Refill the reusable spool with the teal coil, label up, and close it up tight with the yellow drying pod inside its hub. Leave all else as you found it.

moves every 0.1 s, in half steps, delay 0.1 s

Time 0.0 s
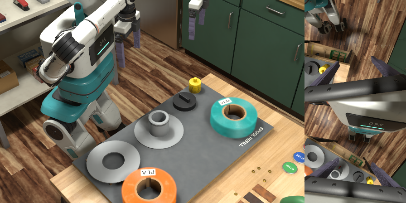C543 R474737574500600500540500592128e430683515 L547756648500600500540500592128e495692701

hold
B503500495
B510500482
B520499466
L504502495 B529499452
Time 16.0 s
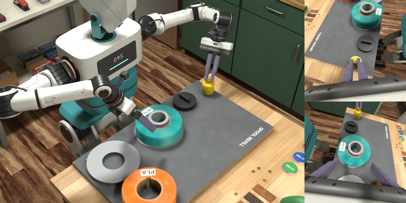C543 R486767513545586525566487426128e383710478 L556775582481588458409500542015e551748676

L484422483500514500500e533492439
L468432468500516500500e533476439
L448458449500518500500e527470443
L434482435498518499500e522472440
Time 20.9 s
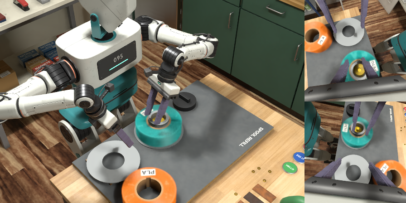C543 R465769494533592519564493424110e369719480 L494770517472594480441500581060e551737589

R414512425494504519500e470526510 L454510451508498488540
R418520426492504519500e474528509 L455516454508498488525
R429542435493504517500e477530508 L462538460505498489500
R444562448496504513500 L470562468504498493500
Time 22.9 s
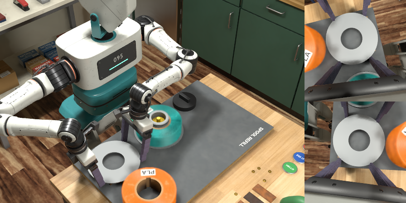C543 R442794473514598511562500421110e359733483 L477794500486598489438500578110e530739568

R510478507 L490476499
R512452508 L492452500
R514426510 L493430502497504503500
R517418513 L498420508
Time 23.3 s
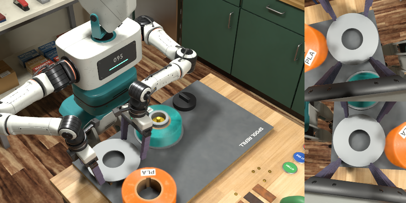C543 R442789473514599510561500421110e360731482 L477789500487599489437500577110e529737567

R535426529 L514426523e522464519
R555442547 L536442542e542470533
R571466563 L551466559
R581486572e558448486 L561486568
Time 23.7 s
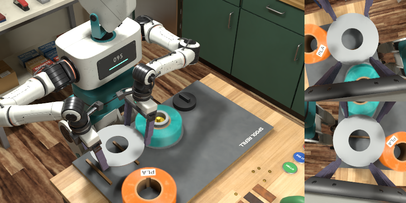C543 R449773480513599510561500421111e369721479 L485773507487598488437501578110e537729575

R584498575e566446488 L565498571
R584500577e572452490 L566500572
R584500577e579456494 L566500572e562496581
R584498575e584456498 L566502572e554492587
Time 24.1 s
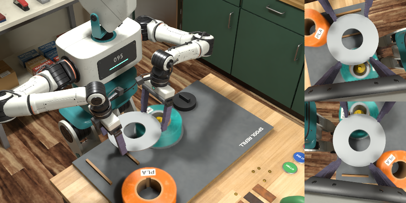C543 R466773496513599510561500421111e385710477 L501773522486598487437501578110e552731592

R582498574e584460504 L563500571
R578498569e581466507 L558502565
R563498554e566476509 L544500550
R547498539 L529500536
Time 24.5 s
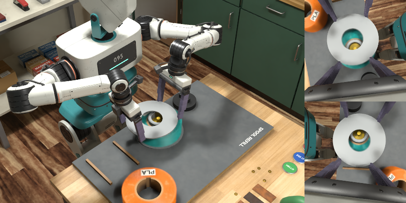C543 R479773509513599510561500421111e399704479 L514773536486598487437501578110e559732606

R529498521 L509500517
R516496509 L496500505
hold
hold
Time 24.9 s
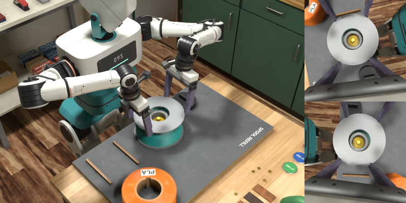C543 R484774514513599511561501421111e406701480 L519773541486598488437501578110e561733612

R508506502 L490508499
R508516502 L488518499
R508520502 L488522499
R508520502 L488522497
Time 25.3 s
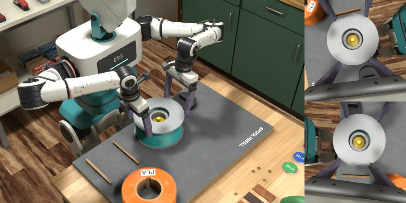C543 R484776514513599511562501421111e406702479 L519775541487598488437501578110e561734612

R508518502 L490522497
R510518503 L490522499
R510516503 L490518499
R508514502 L488516497
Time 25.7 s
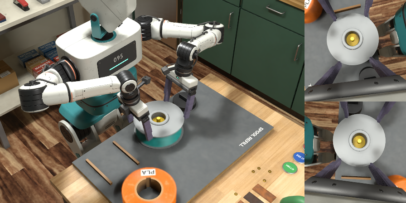C543 R484781514513599511561500421111e406704478 L519781541487598488437501578110e562737613

R508514502 L488510497
hold
L490504497
hold
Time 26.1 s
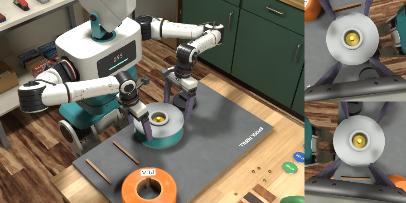C543 R484781514515598510562498421110e406704478 L519782541487598488437501578110e562737613

R506512502 L492504500
R494512492 L504504509
R480508482 L518502518501504504513
R480486484 L519486514
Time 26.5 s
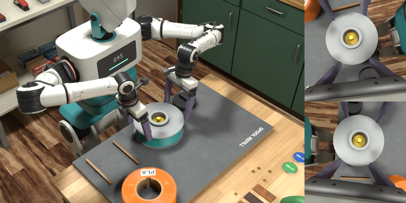C543 R483782513516598510562498421110e405705478 L520782542486598488438501578110e562738614

R493456494502500499500e481486507 L507470510500502500500
R502452501507500492500 L507466525504504495500
R506462502515498484460 L514472544507506492500e501464523
R508478502519496477460 L520484558508508488500e504454545
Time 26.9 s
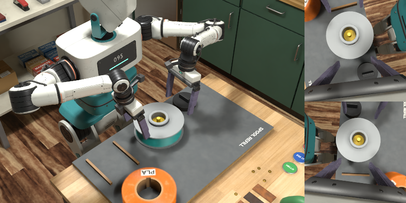C543 R482774512520597515562499421110e399705478 L523776547487599490440500580123e563735617

R508492502522498475460 L524498567508510486500e503462553
R507498504522498475460 L524504567510510488500e501468552
R508498502519496477460 L524504561510508488500e499474546
R508498502516496480460 L517502549507506490500
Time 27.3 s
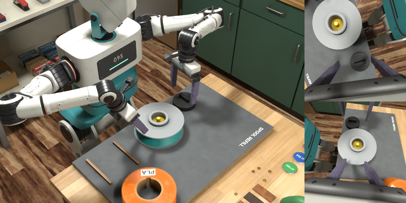C543 R484772513537588531564500423070e387714475 L528776561496600496445501584123e563727628

R506498502513498485460 L513502535506504493500
R502500501506500493473 L508502517
R500500500502500499500
hold
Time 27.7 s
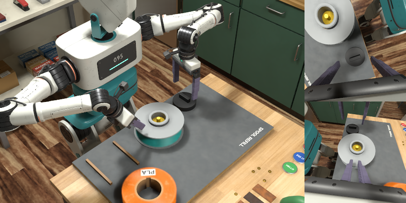C543 R485771513544582538565500424020e381720475 L530776567500600499447501585123e563725633

L500500500
hold
hold
L500522500
L500546500
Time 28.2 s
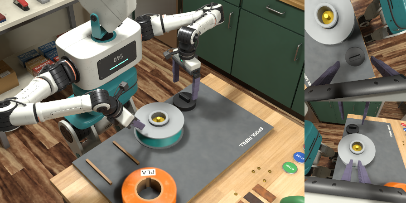C543 R485771513544582538565501424020e381720475 L530776567500600499447501585123e563725633

L500558500
L500558500
L500554500
L500546500500500500500
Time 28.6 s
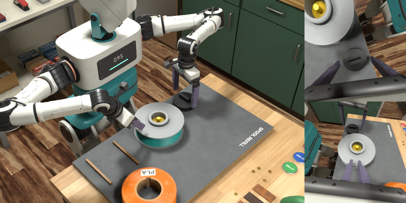C543 R485771513544582538565501424020e381720475 L530789568500600500447500585123e564731634

L500528500
hold
hold
L500498500500500500466
hold
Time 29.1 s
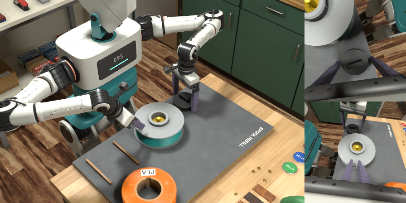C543 R485771513544582538565501424020e381720475 L530794568500600500447500585123e564734634

hold
hold
hold
hold
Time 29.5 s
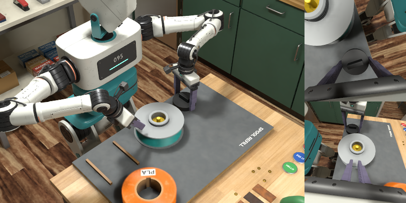C543 R485771513544582538565501424020e381720475 L530794568500600500447500585100e564734634

R500500500501500498500 L500496500
R502498501507500492500 L500474500
R504498501513498485500 L500448500
R506496502517496478500 L497424497500498500500
R506494502520496475500 L493410490500496500500e491448481
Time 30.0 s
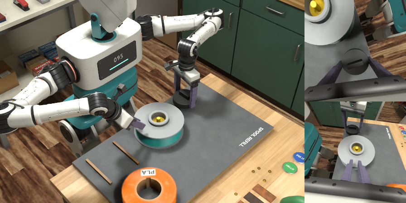C543 R485771513548577542565501424020e378724475 L530788568500600500447500585100e564732634

R506494502522496473500 L478420469e485432460
R506498502524496474500 L459444446e476426439
R504514499519498478500 L448474428e471438423
R502528499513500485500 L445494419e470462412
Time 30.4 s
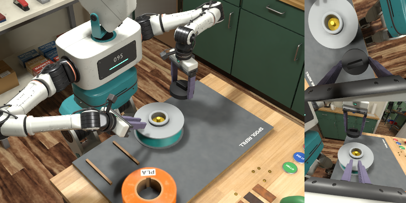C543 R486770514560558555568501426020e371732476 L525772561500600500446500584100e561718625

R501534502507500492500 L443504419
R499532502 L441506418
R500526500 L441508418
R498524499 L442506420
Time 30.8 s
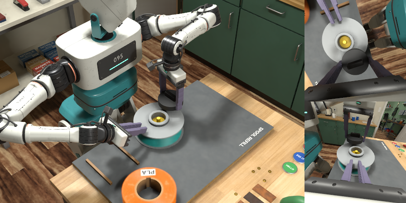C543 R487776514564550559568500426020e369737477 L513771543500600501446499584100e554712605

L455506435
R498526501 L468504453
L485502475
hold
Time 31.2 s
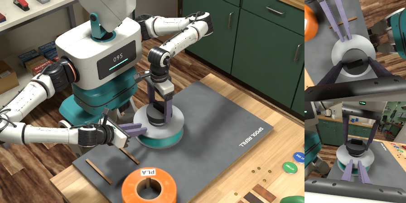C543 R487776513565548559567499426020e368737477 L502772529500600500446500584100e545712590

hold
hold
hold
hold
L503500497
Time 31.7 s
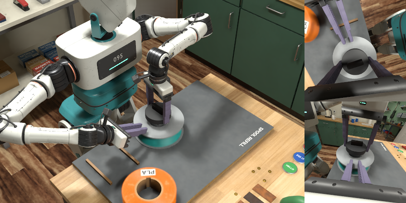C543 R487776513566547559567499426020e368737477 L502772528500600500446500584100e545712589

hold
hold
hold
L501512496
L502522494
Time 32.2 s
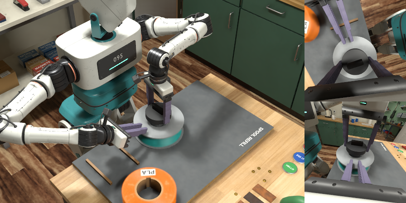C543 R487776513566547559567499426020e368737477 L502772528500600500446500584100e545712589

L501524496502498501500
L501520498502506501500
L502514499500546500500e502508499
L501510498502588501500e502514494
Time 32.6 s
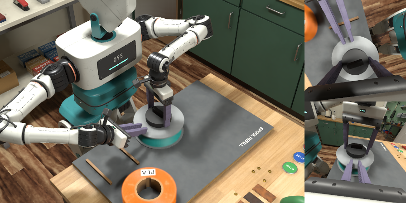C543 R487776513566547559567499426020e368737477 L502776527500600500447500585100e545714589

L501510498502606501500e504522493
L501510498502610501500e504524493
L501508498502612501500e504524493
L501508498502612501500e504522495
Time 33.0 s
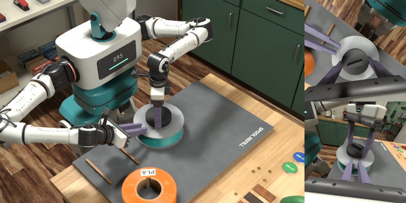C543 R487776513566547559567499426020e368737477 L502777527500600500527500596100e546718587

L501508498502610501500e502518494
L502508501502610501500
L502508501502610501500
L502508501502610499500
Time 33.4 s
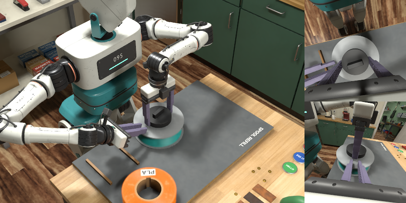C543 R487776513566547559567499426020e368737477 L502777527500600499590500544100e547722586

L502508501501610498500
L502506501501610498500e501516496
L502506501501612498500
L502506499501612498500e501498502
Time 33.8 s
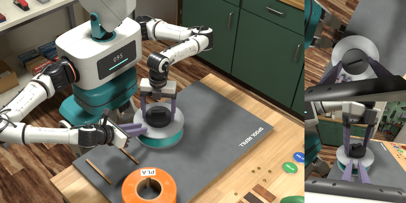C543 R487776513566547559567499426020e368737477 L502777527500600499596500474100e547725586

L504506499501610498500e499484504
L504506499501610498500
L504506499501610498500
L504506499499610498500e502504501
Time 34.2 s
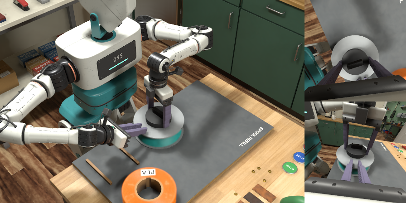C543 R487776513566547559567499426020e368737477 L502777527499600500535500406100e547726585

L504506499498610499500e502486507
L504504499498610499500
L505504497498610499500e502508501
L503504497500610500500
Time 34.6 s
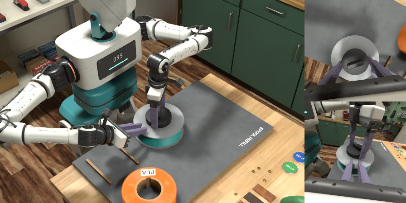C543 R487776513566547559567499426020e368737477 L502777527500600500455500411100e547725585

L503504497499610502500e503494505
L503504497499610502500e502486507
L503504497499610502500
L503504497499610502500
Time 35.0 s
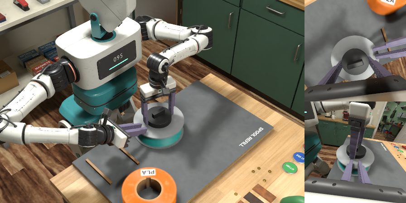C543 R487776513565547559567499426020e368737477 L502777527500600500407500464100e546724586

L503504497499610502500e502514499
L501504496499602502513
L501502496499564502500
hold
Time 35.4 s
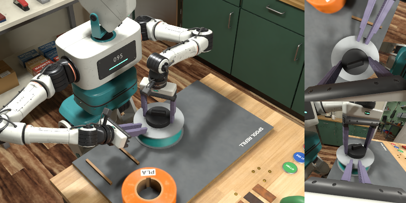C543 R487776513565547559567499426020e368737477 L502777527500600500409500542100e547727585

hold
L501502498
L502502499500500500500
hold
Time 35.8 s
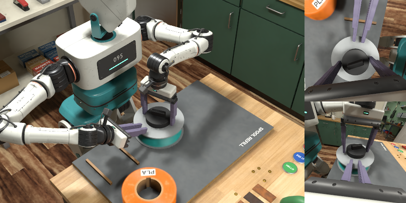C543 R487776513565547559567499426020e368737477 L502777527500600500414500551113e547727585

L501502498
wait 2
L501502498502454501500
L501502498502408501500e501488504
L501500498500392500500
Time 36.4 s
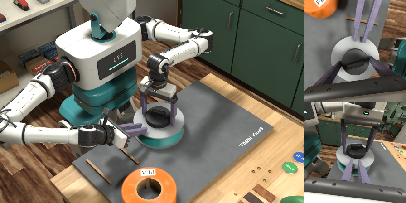C543 R487776513565547559567499426020e368737477 L502778527500600500408500539113e547727585

L502500499500390500500
L502502499500390500500e502488507
L501502498500392500500
L501500498500392500500e500484506
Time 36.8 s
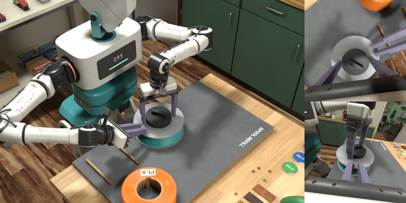C543 R487776513566547559567499426020e368737477 L502778527500600500414500449113e547724586

L501500496500390500500
L503502497500390500500e498480506
L502502499500392500500
L501500498500392500500
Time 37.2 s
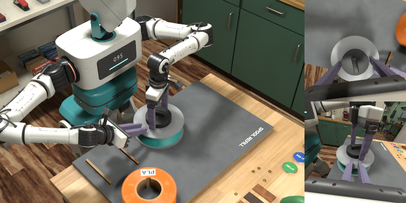C543 R487776513565547559567499426020e368737477 L502778527500600500480500402113e546719587

L501502498500390500500e496480505
L501502498499390502500
L501500498499392502500e496478507
L501500498500392500500
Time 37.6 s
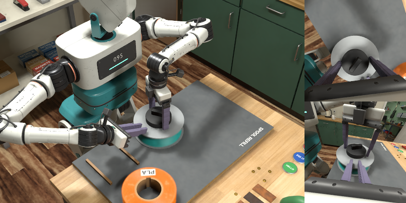C543 R487776513566547559567499426020e368737477 L502778527500600499551499414113e546716588

L501502498502390501500
L501502498502390501500e493478504
L502500499500392500500
L501500498500392500500e491474508
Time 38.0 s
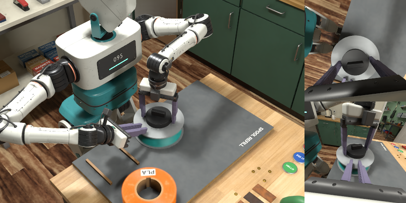C543 R487776513565547559567499426020e368737477 L502778527501600500598499480113e544712589

L502502499499398502500
L501502498499436502500
hold
hold
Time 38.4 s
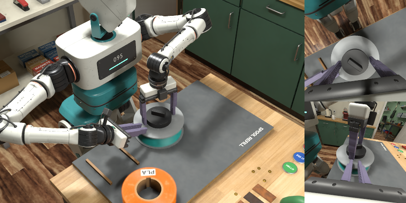C543 R487776513565547559567499426020e368737477 L502777527500600499589500546113e543707590

L501502498502500501477
hold
hold
hold
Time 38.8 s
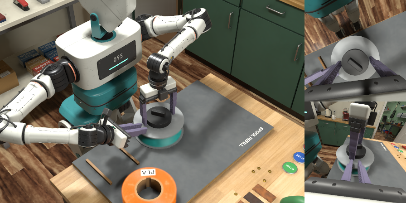C543 R487776513566547559567499426020e368737477 L502778527500600500588500548107e543707590

hold
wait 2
L502502499
L502504499500508500500
L502504499500546500500e502506499
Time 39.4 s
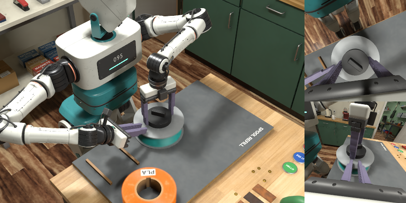C543 R487776513566547559567499426020e368737477 L502778527500600500588500547100e543707590

L502504499500586500500
L502504499500604500500
L502504499502608501500e508524494
L502504499502608501500
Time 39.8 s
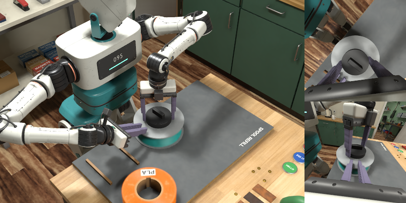C543 R487776513566547559567499426020e368737477 L502778527500600499600500495100e544711590

L502504499500606500500
L502504499500606500500e506520495
L502504499501608498500
L502504499501608498500
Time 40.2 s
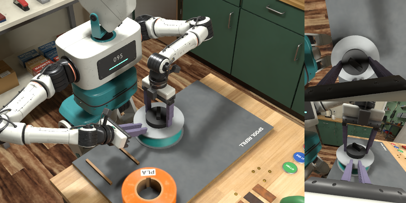C543 R487776513566547559567499426020e368737477 L502778527499600499565500424100e546716589

L502502499501608498500e504520495
L502502499500608500500
L501502498500606500500e501512496
L501502498500606500500
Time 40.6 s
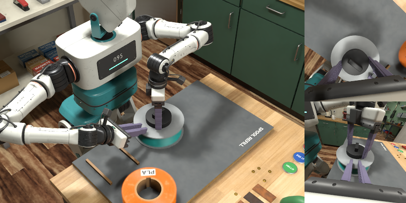C543 R487776513566547559567499426020e368737477 L502778527500600500488500401100e547720587

L502502499500608500500
L502502499499608502500e503518497
L502502499502606501500
L502500499502606501500
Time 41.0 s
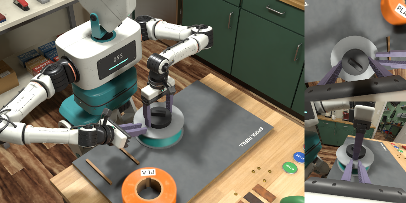C543 R487776513566547559567499426020e368737477 L502778527500600500414500450100e547725586

L502500499502602501500e501510498
L502500499500584500500
L502500499500562500500
L502500499500536500500
